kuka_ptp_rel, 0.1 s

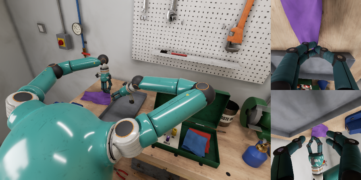R joints 119 77 -89 131 86 -37 -57, 442 -36 129, 31 60 -74, -84 54 9, 54, tips 0 -36 146, 12 35 147, -12 35 147. L joints 101 48 -62 82 -83 95 49, 544 94 71, -8 -14 -99, 99 -14 -6, 0, tips 0 6 143, 12 -6 145, -12 -5 144. Torso joints 429. Base. Camera -231 -333 665, 80 23 -55, 30 -95 5

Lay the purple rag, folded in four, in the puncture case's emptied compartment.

R: GRIP(54.6)
L: PTP_REL {A1 -0.43, A2 1.26, A3 1.29, A4 0.61, A5 1.60, A6 0.07, A7 -2.04}
